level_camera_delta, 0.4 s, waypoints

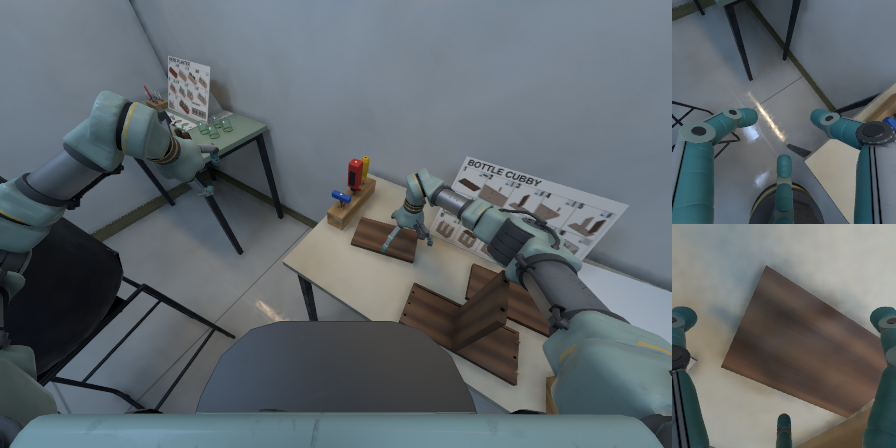R 239 642 496, 0 100 0, -94 0 35, 142, tips 0 -96 138, 83 48 138, -83 48 138. L -336 347 471, -10 80 60, 65 -41 65, 64, tips 0 40 146, 35 -20 146, -35 -20 147. Base. Head 0 49. Camera 687, 0 76 66, 100 0 0

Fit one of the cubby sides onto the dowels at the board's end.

R499540502t500500500i500500500m501500499 L500500500500500500501t500500500i500500500m500500500 B500500500
